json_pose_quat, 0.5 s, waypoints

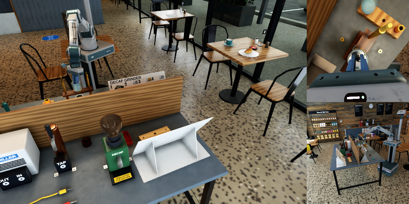R 542 -484 232, 4 -22 -97, -99 -14 0, 13. Base. Camera 1736 -1106 949, -51 63 -58, 78 62 -1
{"arm": {"position": [0.542, -0.484, 0.232], "rotation": [0.072, 0.751, -0.650, 0.086], "gripper": 0.013}, "base": [0.000, 0.000, 0.000]}

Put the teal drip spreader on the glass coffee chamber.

{"arm": {"position": [0.542, -0.484, 0.246], "gripper": 0.017}}
